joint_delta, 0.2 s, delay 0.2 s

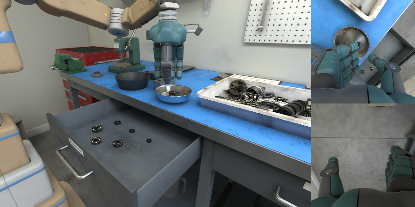R joints 51 13 52 15 -101 -84, 661 -242 141, 0 0 -100, 0 100 0, 156, tips 0 -96 181, 43 93 184, 14 93 184, -14 93 184, -43 93 184. L joints 15 68 98 -109 104 -43, 448 531 272, 3 0 -100, 57 -82 2, 28, tips 0 29 181, 43 -26 184, 14 -26 184, -14 -26 184, -43 -26 184. Torso joints 555. Camera 832 47 422, -62 67 -40, 74 68 -1

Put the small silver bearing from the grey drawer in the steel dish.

R500499500500500500500 L517523545541515553521t500512500i500488500m500488500r500488500l500488500
